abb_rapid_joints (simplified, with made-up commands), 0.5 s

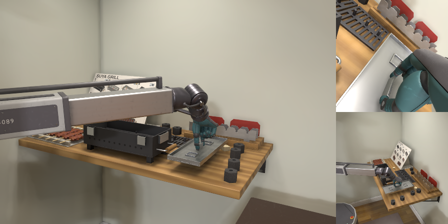R joints 60 93 293 23 -64 -41, 544 -699 66, 0 0 -100, 92 -40 0, 16, tips 15 24 122, 16 78 123, 7 32 70, -8 29 65, -17 31 57. Torso joints 521. Base. Camera -617 -646 427, 98 6 -20, 7 -100 3
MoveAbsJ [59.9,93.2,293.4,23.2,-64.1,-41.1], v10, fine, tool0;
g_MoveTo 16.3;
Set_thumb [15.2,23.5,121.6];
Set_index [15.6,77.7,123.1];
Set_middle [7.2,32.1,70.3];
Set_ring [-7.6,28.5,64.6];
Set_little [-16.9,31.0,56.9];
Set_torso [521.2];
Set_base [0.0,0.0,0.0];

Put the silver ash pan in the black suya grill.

MoveAbsJ [59.9,93.1,293.2,23.3,-63.9,-41.1], v150, fine, tool0;
g_MoveTo 1.4;
Set_thumb [16.3,37.3,118.0];
Set_index [16.5,65.3,122.1];
Set_ring [-7.7,29.1,63.4];
Set_little [-16.2,31.4,57.3];
Set_torso [575.2];
